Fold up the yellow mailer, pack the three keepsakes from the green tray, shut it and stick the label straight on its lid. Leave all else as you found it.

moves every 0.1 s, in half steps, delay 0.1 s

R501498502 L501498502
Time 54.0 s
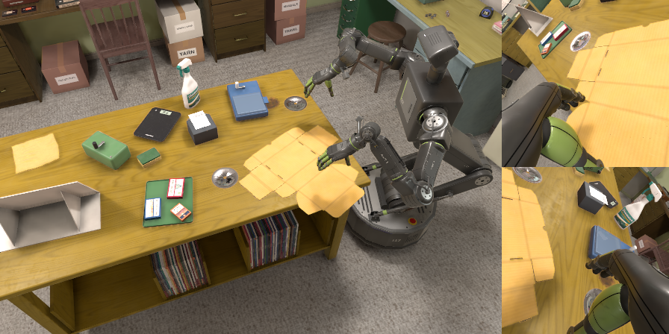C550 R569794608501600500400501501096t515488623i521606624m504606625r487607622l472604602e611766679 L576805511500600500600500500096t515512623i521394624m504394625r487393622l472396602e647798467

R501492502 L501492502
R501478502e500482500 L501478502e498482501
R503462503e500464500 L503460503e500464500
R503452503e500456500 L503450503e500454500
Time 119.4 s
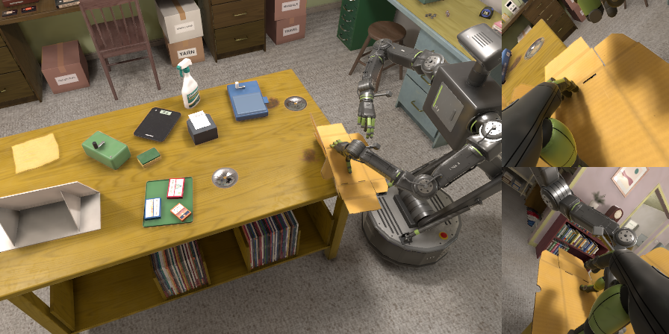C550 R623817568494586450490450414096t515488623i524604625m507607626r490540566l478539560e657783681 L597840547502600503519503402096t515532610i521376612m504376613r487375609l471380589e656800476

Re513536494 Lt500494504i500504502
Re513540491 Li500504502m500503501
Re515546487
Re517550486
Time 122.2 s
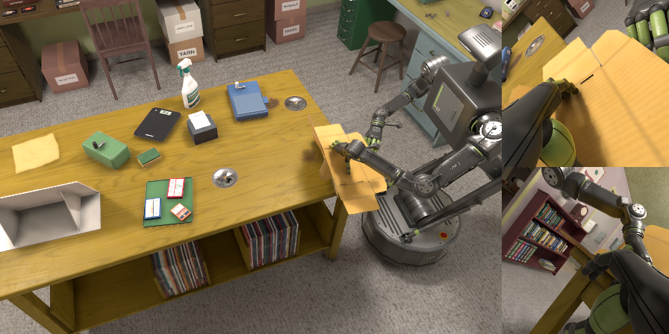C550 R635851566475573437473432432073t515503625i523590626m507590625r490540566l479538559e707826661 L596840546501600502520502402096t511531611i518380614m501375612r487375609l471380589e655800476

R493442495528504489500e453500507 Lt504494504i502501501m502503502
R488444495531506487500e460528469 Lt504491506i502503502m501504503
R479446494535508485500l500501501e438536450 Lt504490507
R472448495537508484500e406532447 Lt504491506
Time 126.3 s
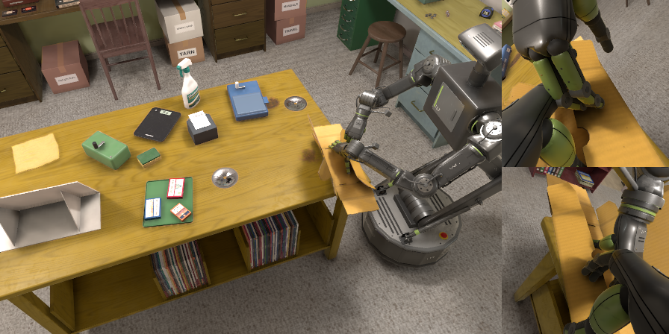C550 R610831560500600502452502412071t515503625i523590626m506587624r490540567l479539560e648824635 L596840546504600502521501402096t510530611i517379614m503374612r487375609l471380589e655800477

R483530504m492531498
R483530504
Lt506494504
Rm491532498
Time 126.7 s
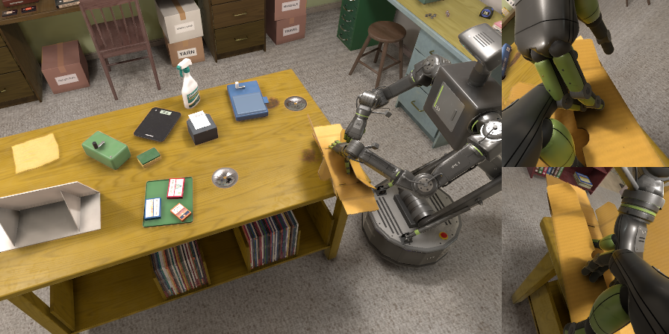C550 R610831560499600501452500412071t515503625i523590626m506586624r490540567l479539560e649824635 L596840545504600502521501402096t509530612i517379614m504373611r487375609l471380589e655800477

Rm491533498 Lt505495503i504501501m500505503
hold
Lt505496503
Rm492533497
Rm492534497 Lt506495503
Rt500501500i500499500m495522501 Li504503502r500505504l501504504
R497508508503506495500t500504500i500496500m499505503 Lt506486508i504508504m501508505r500506505l501505505
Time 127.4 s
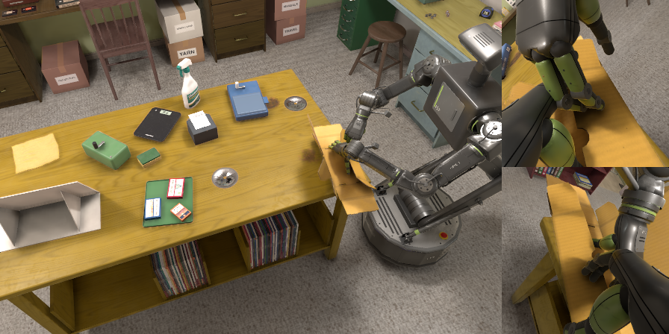C550 R610831560499600501452500412071t515503625i523590626m506587623r490540567l479539560e649824635 L596840545504600502521501402096t509531611i517379614m503374611r487375609l471380589e655800477

R517482514496504498500m500500503 Lt506477512i503513506m501511506
R539474524489498502500t500504500i500496500m500498502e529510528 Lt506472513i503515506m501512505r500503502
R557480538484490506500t500504500i500499500m500496500r500500499l500500499e555514551
R557498556481484509500t500512500i500495500m500493499r500500497l500500498 Lt504472511i501514505
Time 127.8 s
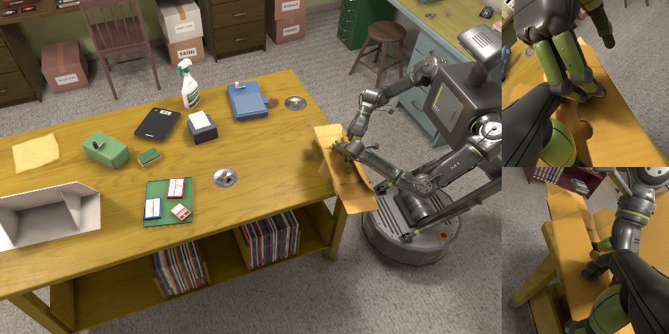C550 R615827563496600494454493412065t515507625i523586626m506587625r490540566l479539560e656826642 L596840546503600502520501402096t511528614i519382615m504376613r487380614l472385594e655800476

R548512567478480508500t501519498i500491499m500490498l501500497 Li501514505
R534524579475478508500t500498500i501500500m500501500r500500501l500500501 Lt504473510m500509504
R524528588475478508500i500504500m500505501e624470594 Lt504474509i501513505
R508522591480484507500l500500502e603466569 L504502489t503474509i501513505m500509504
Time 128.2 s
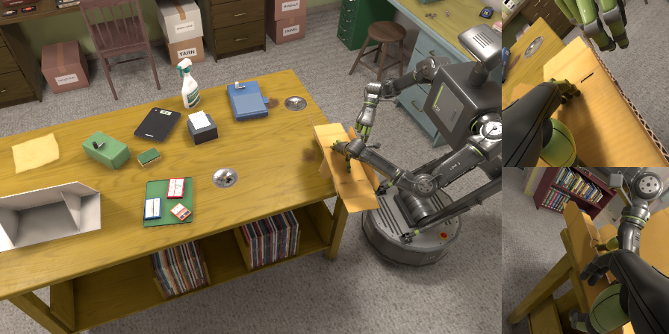C550 R625830578492597476469475408051t515516624i524582625m506581625r490540565l479539559e680823664 L597839546502600501519501402096t513523616i520385617m504380615r487381614l472385594e655799476

R492512592484488506500e572468549 L502468475t503474508i500513505
R485504590487490503500e549474532 L502436456i500509504m500506503
R489500584489492502500e534484518 L508418440t500522491i501487496m500494500
R495498558493494504500e521492509 L516432439t500526491i501485495
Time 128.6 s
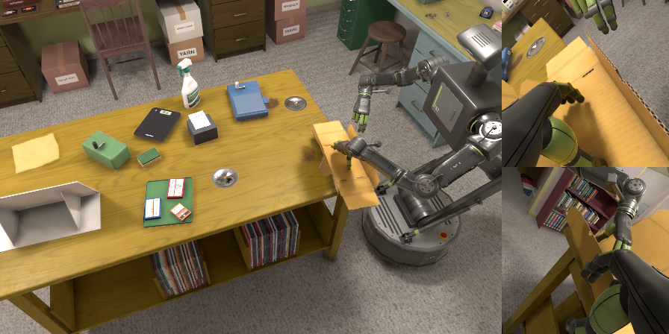C550 R623833596491593464477463410062t515509625i523585625m506585625r490540566l479539560e691818671 L597832541503600500519500402090t515499625i520397622m504389619r487381614l472385594e655796472

R501498520497496503500 L514468461
hold
R500500497
hold
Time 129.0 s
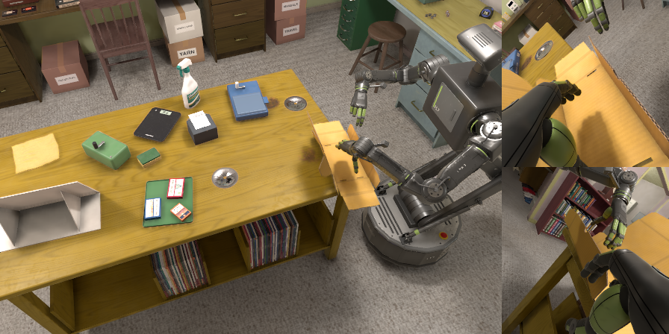C550 R622832603491591460480459411062t515508625i523585625m506585625r490540566l479539560e694817672 L599823533503600501519500402096t515524616i521383617m504382618r487381614l472385594e657793466

L502498499
hold
L505496490
L508494482
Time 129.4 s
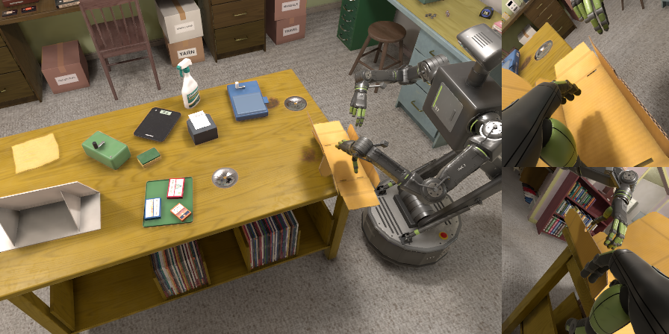C550 R622832603491591460480459411062t515508625i523585625m506585625r490540566l479539560e694817672 L599824533504600501519500402096t515524616i521383617m504382618r487381614l472385594e657793466

L508494485
L505496493500502500500
hold
hold
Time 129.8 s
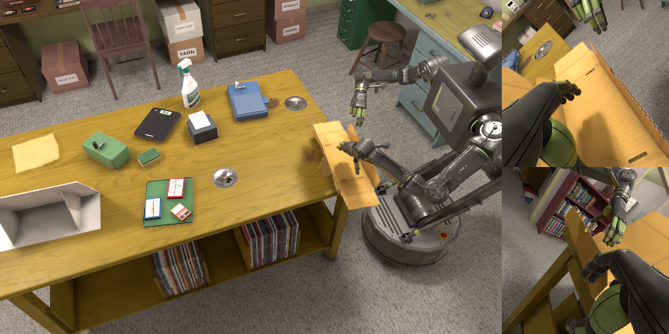C550 R622832603491591460480459411062t515508625i523585625m506585625r490540566l479539560e694817672 L600823530503600501518500402096t515524616i521383617m504382618r487381614l472385594e658793464

hold
hold
R503498497 L502498496
hold
hold
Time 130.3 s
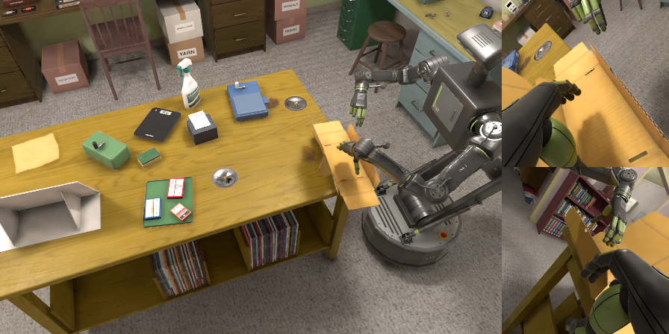C550 R622832603491591460480459411062t515508625i523585625m506585625r490540566l479539560e694817672 L600823530504600501518500402096t515524616i521383617m504382618r487381614l472385594e658792464

L502500499
hold
L501504502
L501534520500496500500
L502568538500494500500
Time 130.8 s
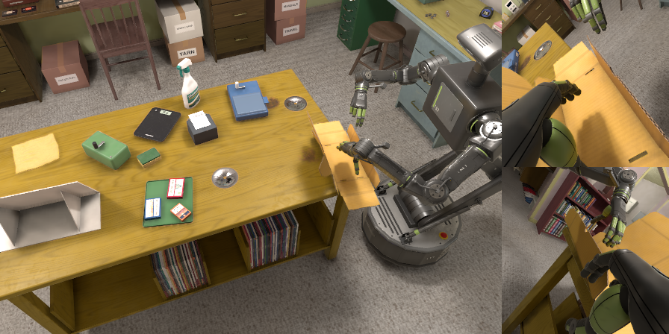C550 R622832603491591460480459411062t515508625i523585625m506585625r490540566l479539560e694817672 L600824531503600501519500402096t515524616i521383617m504382618r487381614l472385594e658793464

L502570533
L500552516
L501538502
L502534499
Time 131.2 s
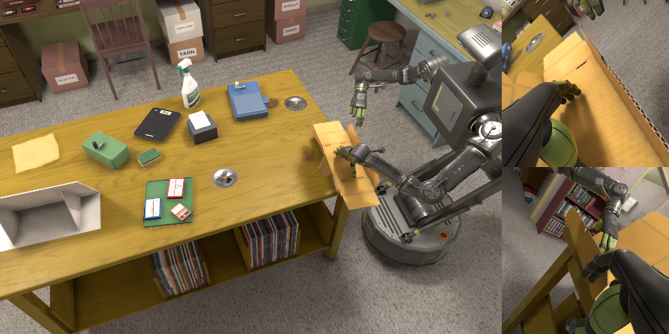C550 R622832603491591460480459411062t515508625i523585625m506585625r490540566l479539560e694817672 L600838537504600501521500402096t515524616i521383617m504381617r487381614l472385594e659800469

L502530496
L505532496m500503502
L505534496t500499501
Lm500504503
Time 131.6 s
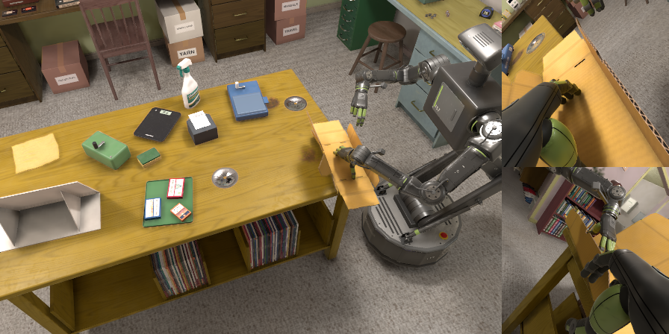C550 R623832603491591460480459411062t515508625i523585625m506585625r490540566l479539560e694817672 L599839537502600502521502402096t515525615i521383617m504380616r487381614l472385594e660801469

hold
Lt499498501m500504504
Lt499497501
L505526493m499505504
L505518493496500495500m499505504
L503516495m500506504
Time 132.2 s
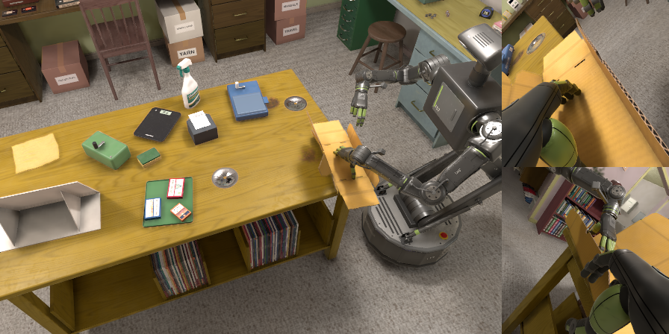C550 R623832603491591460480459411062t515508625i523585625m506585625r490540566l479539560e694817672 L599839537502600502521502402096t515525616i521383617m504379617r487381614l472385594e660801469

Lt500497501
Lm500507504
Lt500497502
R499500498500500497500 Lt501498502m500508504
R498502504498506489500
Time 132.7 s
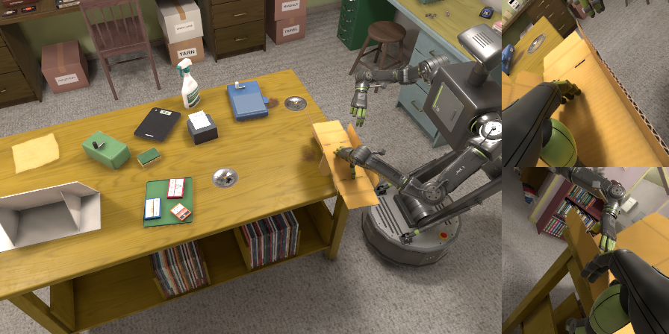C550 R622832603491591460480459411062t515508625i523585625m506585625r490540566l479539560e694817672 L599839537502600503521502402096t515524616i521383617m504379618r487381614l472385594e660801468

R499504508495512476500 Lt500497501m500509503
R498506510494516468500
R498506510495516467500 Lm500509503
R497506508495516467500 Lt500497502
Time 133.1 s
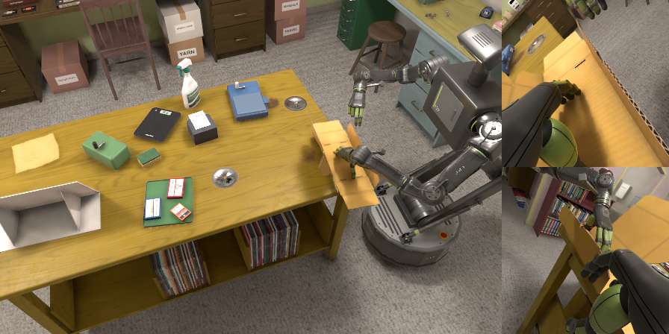C550 R623833605504590457465461415062t515508625i523586625m506585625r490540566l479539560e693817673 L599839537502600503521502402096t515524616i521383617m504380618r487381614l472385594e660801469

R494506505494516468500
R493506498494516468500 Lm500510503
R494506490494516468500
R494504484494516468500 Lt500496502m500510503
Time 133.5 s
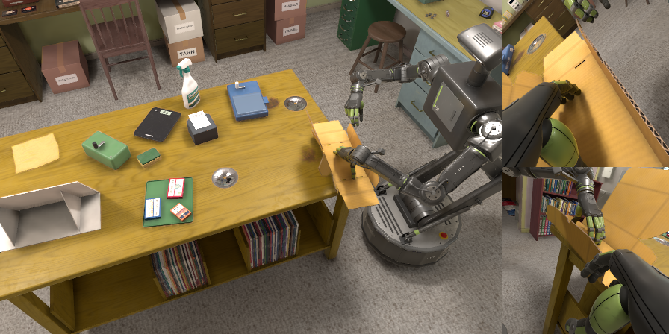C550 R622835605521585452446469422062t515508625i523586625m506585625r490540566l479539560e691815674 L599839537502600503521502402096t515525616i521383617m504381618r487381614l472385594e660801469

R496500480495516467500
R499498480495516467500 Lt500495502m500510503
R499498480494516468500
R497498479492516467500 Lm500510503
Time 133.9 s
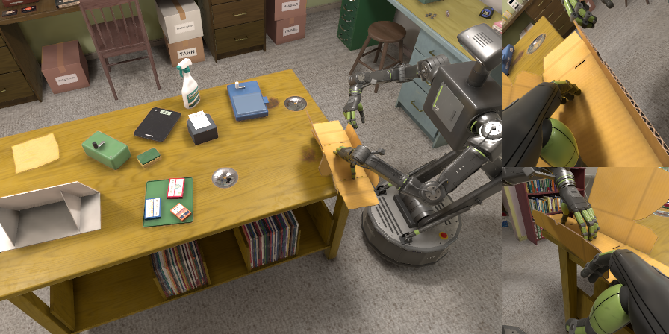C550 R622835601536575445429483431062t515508625i523586625m506585625r490540566l479539560e688815674 L599839537502600503521502402096t515525616i521383617m504381618r487381614l472385594e660801469

R497496479492516467500 Lt500495502
R494496481495516470500 L503518495
R490496485496514474500 Lm501511504
R469496495497514484500
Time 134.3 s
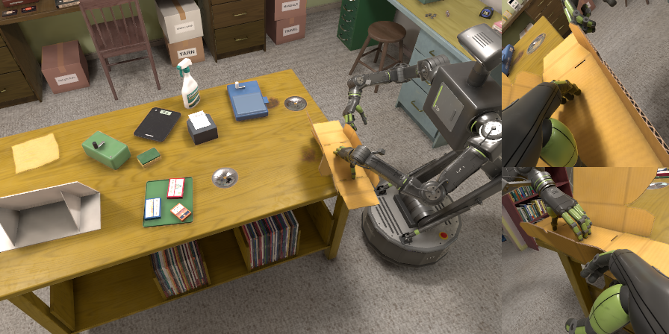C550 R622834597545563437419498441062t515508625i523586625m506585625r490540566l479539560e686815673 L599839537502600503521502402096t515525616i521383617m504381617r487381614l472385594e660801469

R447498503498516494500
R442498495499522498500
R446498478500528500500
R459500459501532502500 Lt499495502
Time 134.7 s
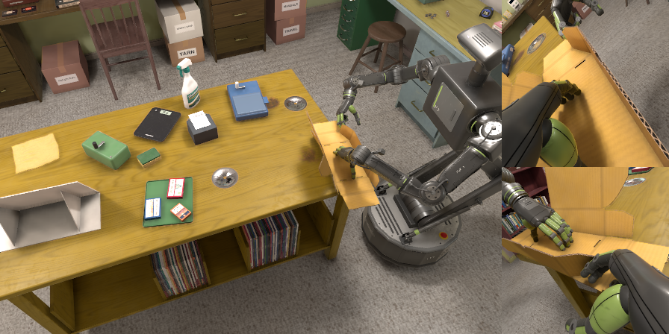C550 R611834596538561431412501452062t515508625i523586625m506585625r490540566l479539560e682816672 L599839537502600503521502402096t516525616i521383617m504381618r487381614l472385594e660801469

R471498443501536502500 Lm501512504
R486498432500532500500
R498498428500526500500
R502498448500516500500i501502500
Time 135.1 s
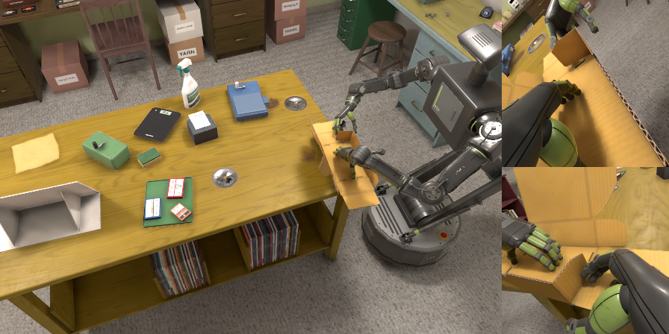C550 R606834583520562424403501474062t515508625i523584625m506586625r490540566l479539560e681820668 L599839537502600503521502402096t516524616i521383617m504381618r487381614l472385594e660801469

R502498475i501502500
R502500493500502500500
hold
hold
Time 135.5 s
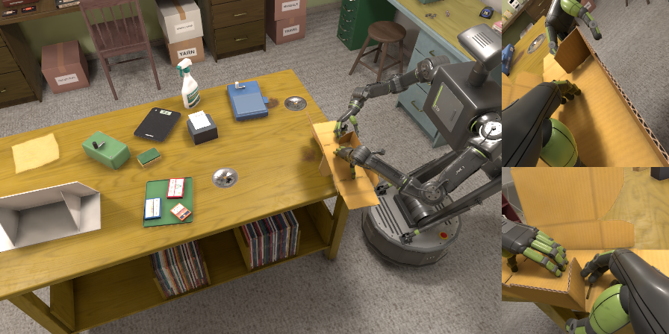C550 R606834578516561423402500480063t515508625i524586625m506586625r490540566l479539560e681824664 L599839537502600503521502402096t515524616i521383617m504381618r487381614l472385594e660801469

Lt498495502m500513504
Lm500513505
Lt499495502
R499500498i500499500
R497502500 Lt500495502
Lt501495502
R499500498 Lm501513504
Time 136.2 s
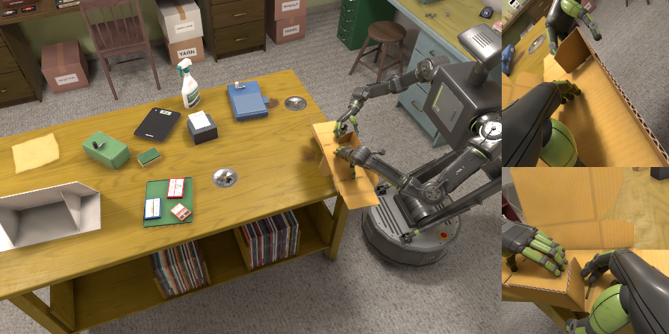C550 R606834578516562423402500480063t515508625i524586625m506586625r490540566l479539560e681824664 L599839537501600503521503402096t515524616i521383617m504381618r487381614l472385594e660801469

Lt502495502
hold
R500498497t500510500i500489500m500489500 Lt503496502
R499498493t500511500i500488500m500488500
R496500490t500511500i500488500m500488500 Lt503496503
R496500490t500510500i500488500m500487500
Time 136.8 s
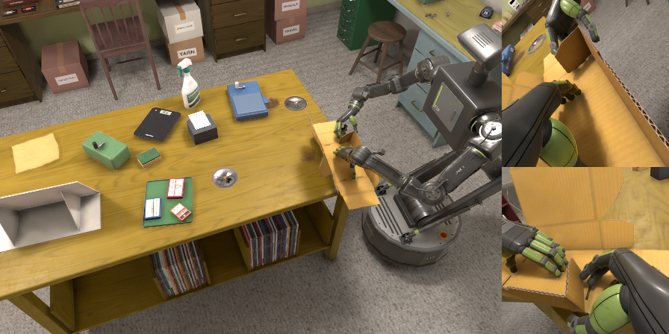C550 R606834578516562423402500480048t515515625i524578625m506577626r490540566l479539560e681824663 L599839537501600503521503402096t517524616i521383617m505381618r487381614l472385594e660801469

R498500491t500510500i500488500m500490500 Lt501495502m500513504
R496498490t500498500i500494500m500494500
R497498487t501504499m500498499 Lt500494502
R497500487500502500500t502515496i499495498m500495497r500500498l500501498 Lt499495502
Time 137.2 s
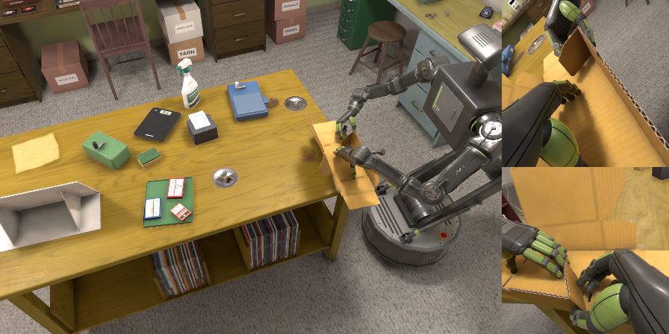C550 R605834576516562423402500480030t514521625i524566626m506565626r490540566l479539560e679825662 L599839537501600503521503402096t518525616i521383617m504382618r487381614l472385594e660801469

R498500486500504500500t503527492i498490497m500490495r500500497l501500497 Lm500512504
R498498486500506500500t504529491i498488496m500489495l501500497
R498498486t504522493i499489496r500500497l501500497
R498498483498504501500t506518495i499487496m499494499r500500497 Lm503510503
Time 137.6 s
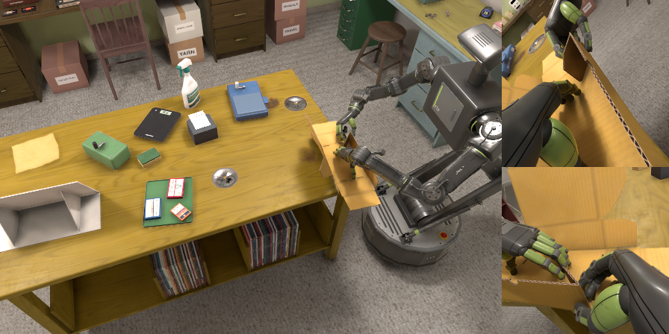C550 R605834574514562423402501482009t512534621i523561624m506556621r490540563l479539557e679827660 L599839537501600503522503402096t517525616i521383617m501384619r487381614l472385594e660801468

R500498484t506514496r500500497l500500498
R502498485500498500500t506510498i499492498r500500497l500500498 Lt500495502m504507503
R504498486500494500500t506504500i500498500m500498500l500500498 Lm504505503
R507498486498494501500t506499502i500500501m501500501r500501497l500501498 Lt500495502m505504503
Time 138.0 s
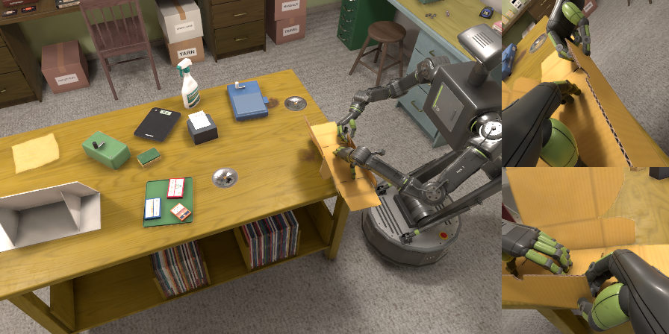C550 R605834572514562423401501483001t512539621i523556623m505553621r490540560l479539555e679827658 L599838536501600503522503403096t516524616i521383617m501387619r487381614l472385594e660801468

R505498488498496501500t506497502i500501501m501501501l500501498 Lm505502503
Rt505496502i500502501 Lm504500502
Rt503499501i500499500m500502502r499502499l500501499 Lt500497502m504499502
Rt501500500i500500501r499501501l500500501 Lm503498502
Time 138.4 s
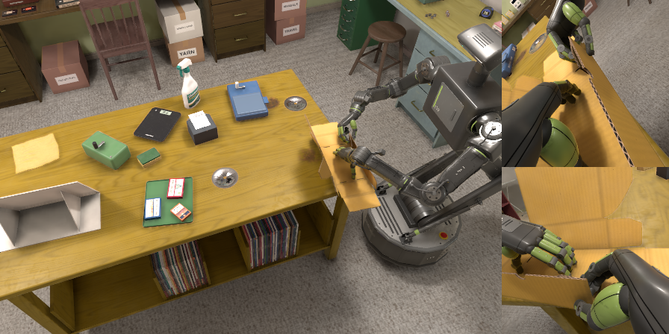C550 R606834571516562423402500480007t515534623i523557624m506554622r490541558l479540552e679827658 L599838536501600503522503402096t516523617i521383617m504388619r487381614l472385594e660801468

Rm500502502r500501502l500500502 Lm503497501
Rt500501500i500501500m500501500r500500501l500500501 Lt498497501m503496501
R496500498t500501500m500499499r500500499l500500499 Lm503495500
R494500502500502500500t500499500i500503500m500501499 Lt497498501m502493500
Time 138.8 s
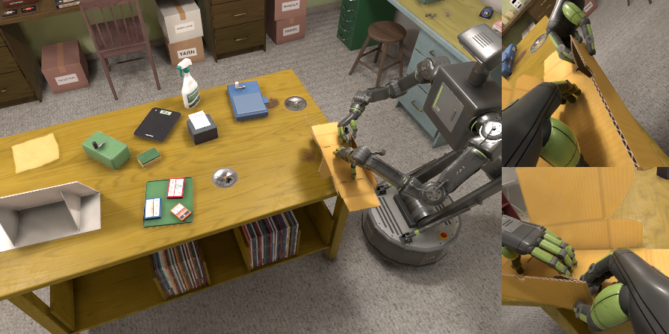C550 R606834571516562423402500480009t514532623i523557625m506556624r490542559l478541553e679827658 L599838536501600503522503403096t516523617i521383617m505387619r487381614l472385594e660801468

R495500510t501497500i500505500m500503499 Lm502493500
R495500518500504500500t501492500i500510500m500512500r500499501l501500501 Lt498498501
R493500525500504500500t501478500i501520501m500523502r500500502l500500502
R497500530500504500500t500473499i501526500m500522502r500499506l501499505 Lm501499500
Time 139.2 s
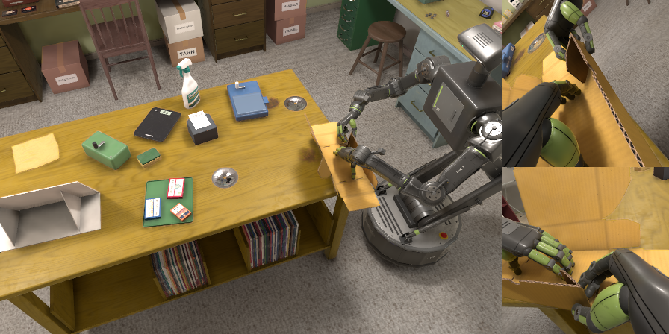C550 R605834574514562423402500482024t515525624i523565625m506563623r490541558l478541553e680826660 L599838537502600502522502402096t513523617i521383617m506380618r487381614l472385594e660801468

R502500530500504500500t500484500i500518500m500518501 Lt499499500m500499500
R502498538t500496500i500508500r500499504l500500503
R497496551r500500502l500500502 Lt501499500m500500501
R487494564t500503500i500499500r500500502l500500502 Lm499501501
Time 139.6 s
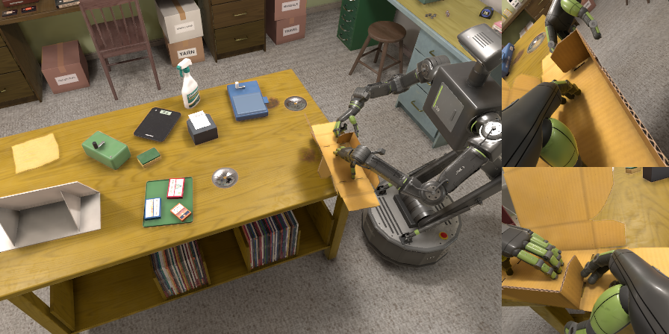C550 R605834580513562422401500484065t515505624i523586625m506584625r490540563l479540557e683824664 L599839537502600502522502402096t513523617i521383617m505379618r487381614l472385594e660801469

R478494572r500500502e509472532 Lt502499500m499502501
R459496562497498500500
R425498536493496498500 Lt503500501m499502502
R399500511492494497500 Lm499503502
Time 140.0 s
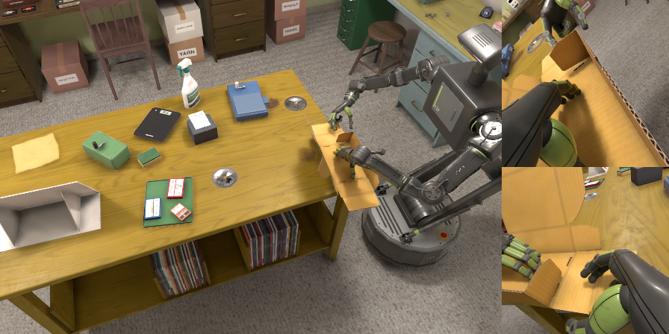C550 R598833595513560421401500483062t515508624i523585625m506585625r490540566l478540559e679818669 L599839537502600502521502402096t513523616i521383617m505380617r487381614l472385594e660801469

R389500491492492497500
R392502480492492499500 Lm499503502
R393502474492494499500 Lt503499500
R393502471493494498500 Lm499503502
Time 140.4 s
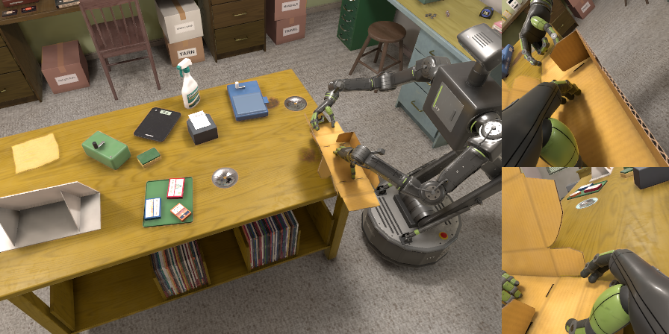C550 R577833594519555418403500478062t515508624i523585625m506585625r490540566l478540559e662819660 L599839537502600502521502402096t514524616i521383617m505381617r487381614l472385594e660801469

R393502471494494500500
R404504459496498498500 Lm498504503
R424504437499500498500 Lt503499501
R462504432503496500500
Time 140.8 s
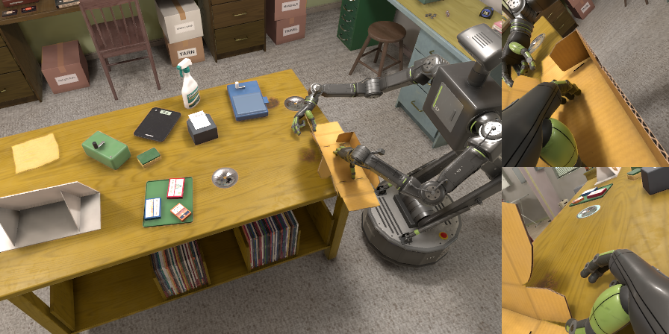C550 R554833587523550416404500473062t515508624i523585625m506585625r490540566l478540559e640814642 L599839537502600502520502402096t515524616i521383617m505380617r487381614l472385594e660801469

R507504454503488500500
R543506473500480500500 Lt497498501m500502502
R559508486500474500500t504497501
R565510489502470499500t504494501 Lt493496501m501499501
